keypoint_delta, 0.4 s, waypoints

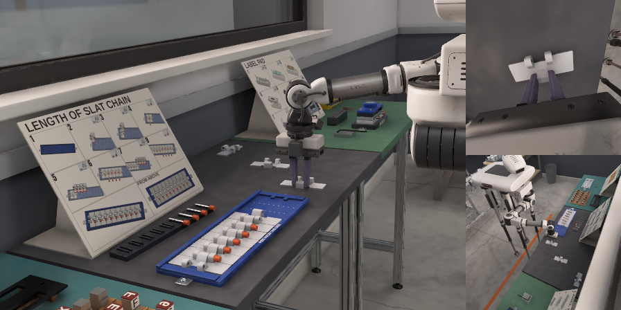R 149 459 1325, 0 100 0, 90 0 -43, 21. Base. Camera 477, -1 28 96, 100 5 0

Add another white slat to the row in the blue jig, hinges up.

R494455490508500490492500510 B500500500
